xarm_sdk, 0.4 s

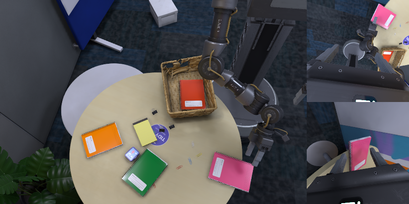R 619 -74 793, 69 -19 -69, 72 16 68, 71. L 519 34 1134, 0 0 -100, 0 -100 0, 110. Camera 972 -365 1879, -45 -14 -88, -17 98 -6
right.set_servo_cartesian([618.7, -73.9, 793.4, 135.7, 14.5, 88.7])
right.set_gripper_position(551)
left.set_servo_cartesian([518.5, 33.8, 1134.1, -180.0, 0.1, 0.0])
left.set_gripper_position(850)

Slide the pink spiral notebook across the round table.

right.set_servo_cartesian([620.1, -67.7, 774.9, 129.8, 0.1, 78.9])
left.set_servo_cartesian([518.5, 33.9, 1133.6, -179.9, 0.0, 0.0])
